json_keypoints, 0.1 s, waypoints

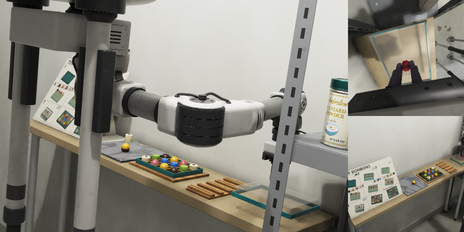R 582 -340 75, 0 0 -100, -100 0 0, 21. Camera -502 -987 440, 71 69 -17, 71 -70 12
{"arm": {"points": [582.1, -339.6, 195.3, 602.5, -340.2, 75.3, 561.6, -340.1, 75.3]}}

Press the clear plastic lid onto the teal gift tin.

{"arm": {"points": [583.5, -277.5, 218.8, 593.4, -277.3, 98.8, 573.4, -277.2, 98.8]}}
